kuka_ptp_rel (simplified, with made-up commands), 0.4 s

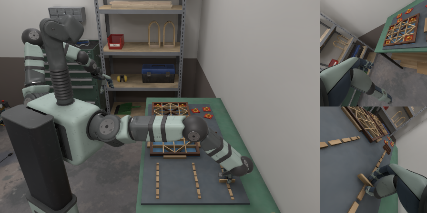R joints 130 66 -36 64 -46 -38 -70, 365 -605 31, 0 0 -100, 87 49 0, 15, tips 12 25 104, 20 53 105, 5 53 105, -8 34 55. L joints 161 24 27 124 35 -4 -6, 483 183 253, 0 0 -100, -100 0 0, 81, tips 13 10 103, 18 -89 104, 3 -89 105, -11 -90 102. Torso joints 710. Base. Camera -457 -706 834, 76 43 -48, 49 -87 1

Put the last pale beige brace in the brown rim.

R: PTP_REL {A1 -0.34, A2 0.14, A3 0.41, A4 -0.09, A5 0.16, A6 0.02, A7 -0.14}
R: GRIP(4.5)
R: SET_thumb({thumb_x 0.4, thumb_y 4.3, thumb_z -0.8})
R: SET_index({index_x 0.0, index_y -2.1, index_z -0.4})
R: SET_middle({middle_x 0.0, middle_y -3.2, middle_z -1.0})
R: SET_ring({ring_x 0.0, ring_y 0.2, ring_z -2.6})
L: PTP_REL {A1 -0.02, A2 -0.06, A3 0.04, A4 -0.03, A5 0.01, A6 -0.02, A7 0.04}
